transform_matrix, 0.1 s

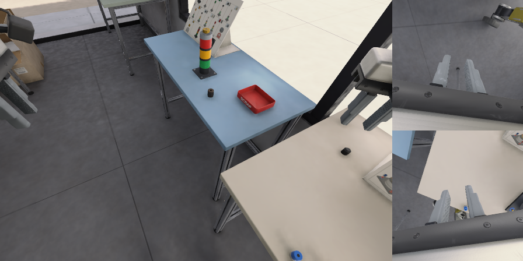R 339 -307 242, 0 0 -100, -37 -93 0, 28. L 338 313 258, 0 0 -100, -98 -19 0, 26. Base. Head 0 52. Camera 115 0 494, 62 0 -78, 0 -100 0
right matrix: 0.931 -0.366 0.001 0.339 -0.366 -0.931 0.005 -0.307 0.000 -0.005 -1.000 0.242; gripper: 0.028
left matrix: 0.187 -0.982 0.000 0.338 -0.982 -0.187 0.003 0.313 -0.003 0.000 -1.000 0.258; gripper: 0.026
base: 0.000 0.000 0.000
head: -0.001 0.902

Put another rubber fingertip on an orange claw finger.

right matrix: 0.931 -0.365 0.000 0.339 -0.365 -0.931 0.005 -0.307 -0.001 -0.004 -1.000 0.242
left matrix: 0.187 -0.982 0.000 0.339 -0.982 -0.187 0.003 0.313 -0.003 -0.001 -1.000 0.258
base: 0.000 0.000 -0.086
